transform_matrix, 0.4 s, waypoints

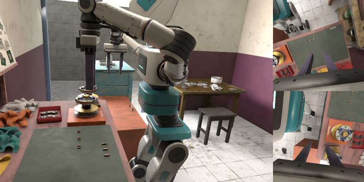R 278 -143 1117, 0 0 -100, 100 9 0, 60. L 406 372 1177, 0 0 -100, 8 100 0, 44. Base. Camera 390 1071 1368, -20 -94 -29, -98 19 7
right matrix: -0.093 0.996 -0.001 0.278 0.996 0.093 -0.004 -0.143 -0.004 -0.001 -1.000 1.117; gripper: 0.060
left matrix: -0.996 0.084 0.000 0.406 0.084 0.996 0.000 0.372 0.000 0.000 -1.000 1.177; gripper: 0.044
base: 0.000 0.000 0.000

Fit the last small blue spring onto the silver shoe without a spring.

done
